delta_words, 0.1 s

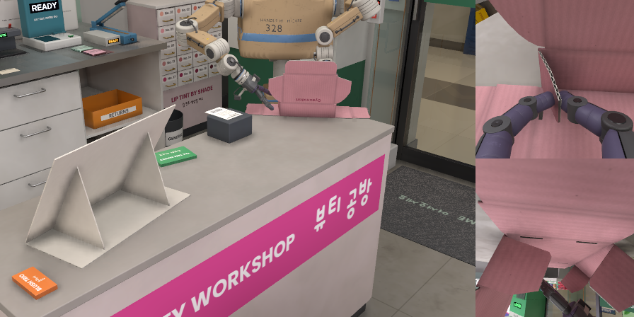R 145 741 2159, 77 63 -4, 2 3 100, 126, tips 0 -101 127, 0 101 130. L 358 725 2120, 1 62 -78, -100 0 -2, 0, tips 0 9 146, 0 -7 146. Base. Camera 775, 0 41 91, 100 0 0

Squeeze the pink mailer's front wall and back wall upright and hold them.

R right 1 down 5 away 9 cw 2t500499500i500502499 L down 3 tipaway 0t500488494i500510496 B500500500
